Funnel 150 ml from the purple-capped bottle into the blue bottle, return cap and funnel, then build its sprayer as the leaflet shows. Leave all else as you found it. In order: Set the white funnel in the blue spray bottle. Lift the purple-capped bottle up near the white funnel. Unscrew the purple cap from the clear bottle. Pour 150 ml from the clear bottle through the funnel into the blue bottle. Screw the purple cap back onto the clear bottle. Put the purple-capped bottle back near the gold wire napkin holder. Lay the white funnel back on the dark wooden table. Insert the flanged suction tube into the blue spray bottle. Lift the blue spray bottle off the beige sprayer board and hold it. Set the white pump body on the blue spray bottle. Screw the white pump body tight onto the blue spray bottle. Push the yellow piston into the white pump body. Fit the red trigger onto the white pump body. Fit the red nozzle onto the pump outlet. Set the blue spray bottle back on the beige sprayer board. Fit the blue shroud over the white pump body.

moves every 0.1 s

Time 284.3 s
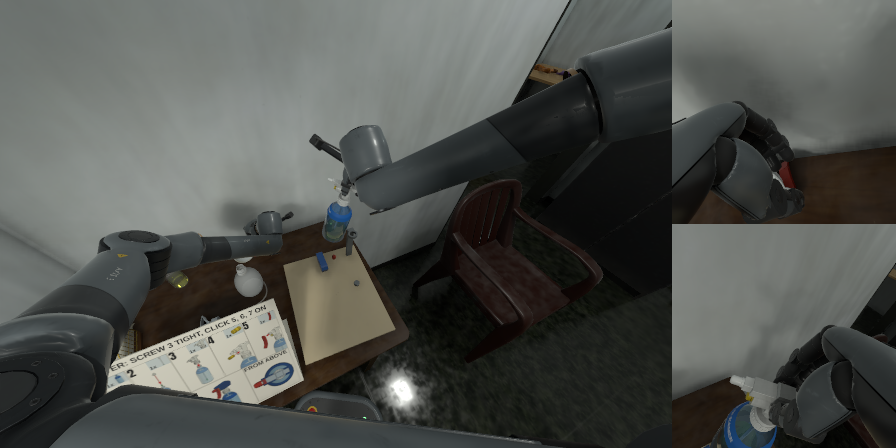C549 R507596362470594517551501586011t515534623i525560625m506563625r487554620e576508290 L425681385493600505581509442029t516476624i526430624m506430625r487460566e413586300 E506549

hold
hold
hold
L500501498497501500500
L500502497494503501500
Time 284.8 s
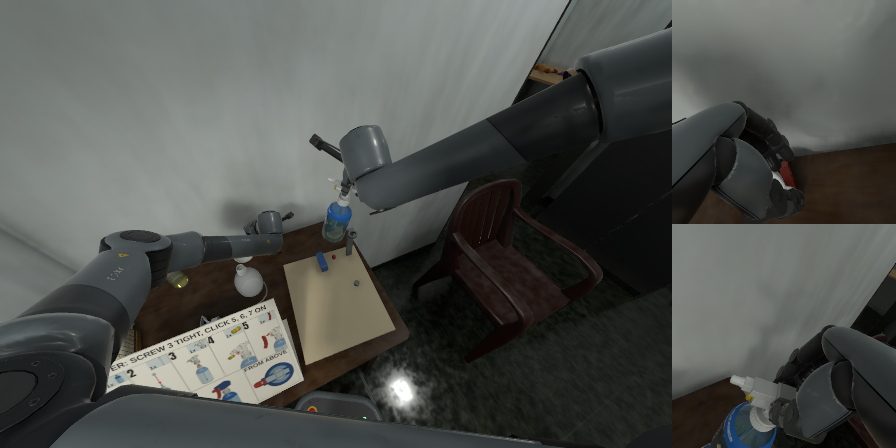C549 R507596362470594517551501586011t515534623i525560625m506563625r487554620e576508290 L425681384492600502580507441029t516476624i526430624m506430625r487460566e414586300 E506549

L500504495491504503500
L499505494488505504500
L499506493487506504500
L499506493486506504500
L500506493486506504500
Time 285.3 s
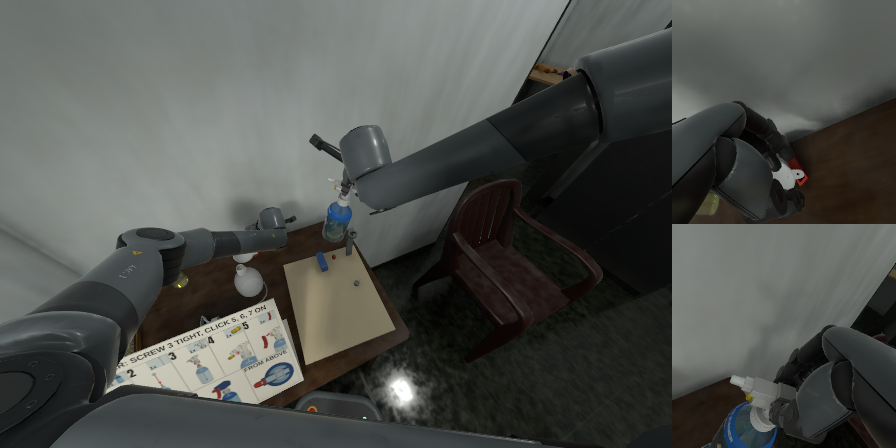C549 R507596362470594517551501586011t515534623i525560625m506563625r487554620e576508290 L425684380485597481574498432029t516476624i526430624m506430625r487460566e419586302 E506549

L499505494487505504500
L499505495490504503500
L500503496493503503500
L500501497496502502500
hold
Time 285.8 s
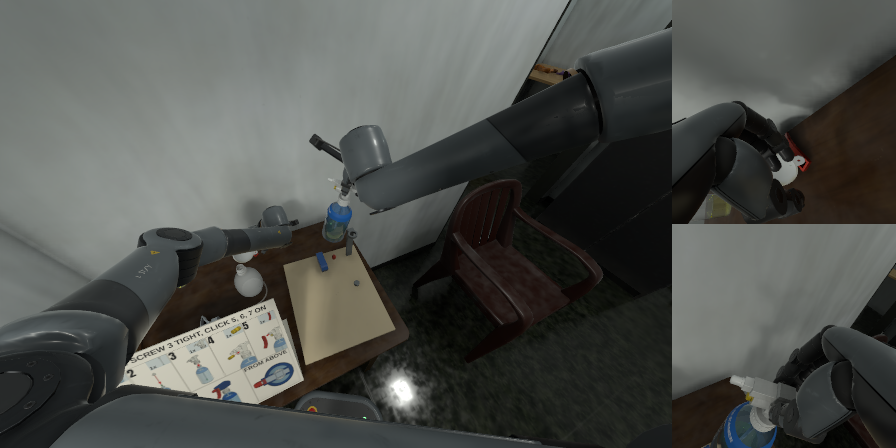C549 R507596362470594517551501586011t515534623i525560625m506563625r487554620e576508290 L424686378479592468570491429029t516476624i526430624m506430625r487460566e425588303 E506549

hold
hold
Rt505529487r500499500 Lt505498500i500495501m500499500
Lt529485497i502480501m500488503r500500507
Lt548465485i505455493m500466503r500491532
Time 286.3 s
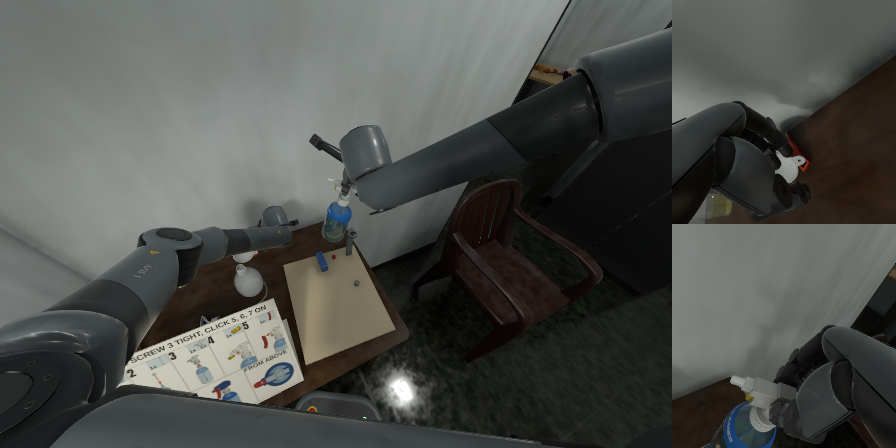C549 R507596362470594517551501586011t515534623i525560625m506563625r487554621e576508290 L424686378479592468570492429032t533470624i527419626m506424627r487461570e425588303 E506549

Lt548447469i506439478m500436491r497451552
Lt522439457i505452476m500436481r492408533
Lt497451463i503475483m500452475r492408503
Li501491492
Lt495493495i500498499m500493493r498480486
